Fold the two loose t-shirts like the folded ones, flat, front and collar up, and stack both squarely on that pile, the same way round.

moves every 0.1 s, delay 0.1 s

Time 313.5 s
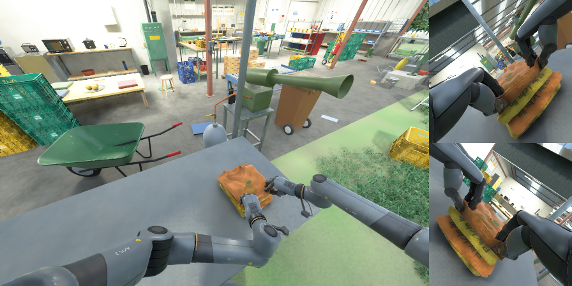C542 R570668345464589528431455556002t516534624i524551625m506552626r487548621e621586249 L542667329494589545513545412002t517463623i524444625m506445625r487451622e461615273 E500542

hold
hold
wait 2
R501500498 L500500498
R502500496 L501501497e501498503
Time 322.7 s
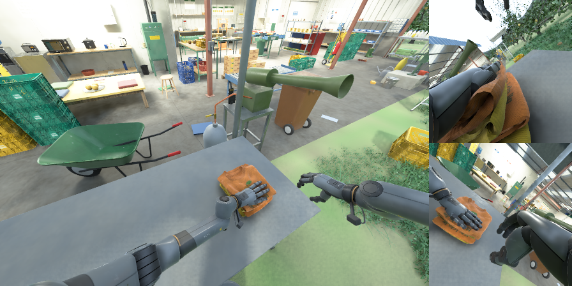C542 R598637326488597523455474585045t517516624i526578625m506578624r485578621e628539229 L553684340539588525426547452029t558397574i534356595m506347602r478356597e454621264 E500542

L500504500e501500498
L500506500e504500497
L500507500e506500496
L500507500e506500496
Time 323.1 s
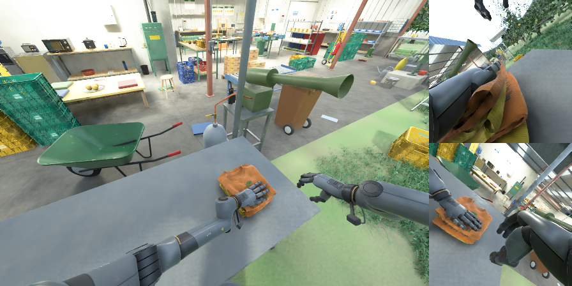C542 R599637326488597523455474585045t517516624i526578625m506578624r485578621e628539229 L553686340539588525426547452029t558397574i534356595m506347602r478356597e455621264 E500542

L500504500e503500497
Le501500498
hold
L500501500500500499500t500500501
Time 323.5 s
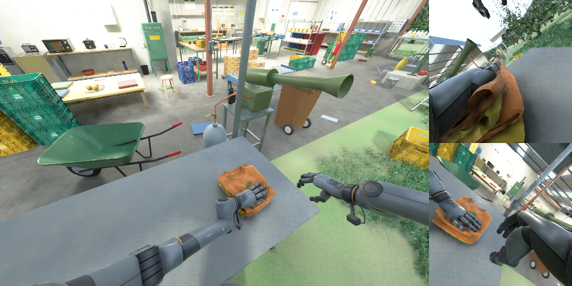C542 R599637326488597523455474585045t517516624i526578625m506578624r485578621e628539229 L553687340539589525425547452029t558397574i534356595m506347601r478356597e456621263 E500542

hold
hold
hold
L499502500t501500500
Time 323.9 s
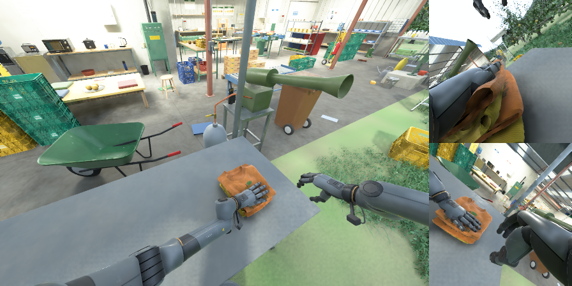C542 R599637326488597523455474585045t517516624i526578625m506578624r485578621e628539229 L553687340540588525426547452029t558397575i534355595m506347601r478356597e457621263 E500542

L499503500
L499503500
L500504500t497499500
Lt496498500
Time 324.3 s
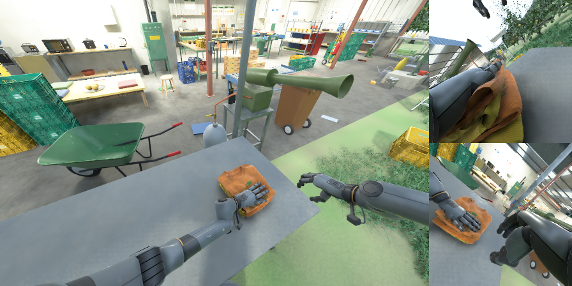C542 R599637326488597523455474585045t517516624i526578625m506578624r485578621e628539229 L553688340540588525426547452030t560398574i534355595m506347601r478355597e457621263 E500542

Li500501500m500501500
Lt500500499r500501501
Lt501500499i500502501
Li500503502
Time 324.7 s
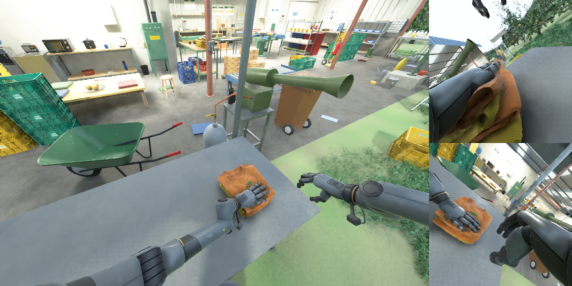C542 R599637326488597523455474585045t517516624i526578625m506578624r485578621e628539229 L553688340540588525426547452028t557396574i533356595m506347601r478356597e458621262 E500542

hold
L499500500i500502503m500500501
L499493500i500503504
L499487500t500500501
L499483501i500500501
